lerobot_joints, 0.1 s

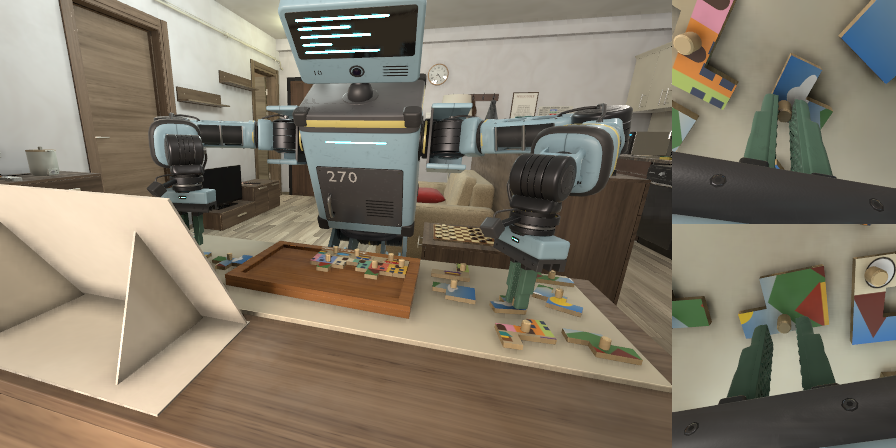R joints 125 66 -100 116 -92 83 -139, 458 -328 52, 1 0 -100, 16 -99 0, 21. L joints 132 62 -113 103 -87 75 -29, 503 365 33, 0 -2 -100, -93 -38 0, 11. Torso joints 342. Base. Camera 1069 195 296, -93 -26 -26, -27 96 2
{"right_j1.pos": 124.6, "right_j2.pos": 65.9, "right_j3.pos": -99.8, "right_j4.pos": 116.3, "right_j5.pos": -92.5, "right_j6.pos": 82.7, "right_j7.pos": -138.7, "right_grip.pos": 19, "left_j1.pos": 132.1, "left_j2.pos": 62.4, "left_j3.pos": -112.8, "left_j4.pos": 102.9, "left_j5.pos": -87.5, "left_j6.pos": 75.1, "left_j7.pos": -28.6, "left_grip.pos": 10, "t1.pos": 342.0, "forward.pos": 0.0, "left.pos": 0.0, "turn_left.pos": 0.0}

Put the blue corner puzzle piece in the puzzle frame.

{"right_j1.pos": 124.6, "right_j2.pos": 65.9, "right_j3.pos": -99.8, "right_j4.pos": 116.3, "right_j5.pos": -92.5, "right_j6.pos": 82.8, "right_j7.pos": -138.7, "right_grip.pos": 19, "left_j1.pos": 132.8, "left_j2.pos": 62.6, "left_j3.pos": -112.4, "left_j4.pos": 103.2, "left_j5.pos": -87.1, "left_j6.pos": 76.0, "left_j7.pos": -28.6, "left_grip.pos": 0, "t1.pos": 342.0, "forward.pos": 0.0, "left.pos": 0.1, "turn_left.pos": 0.0}
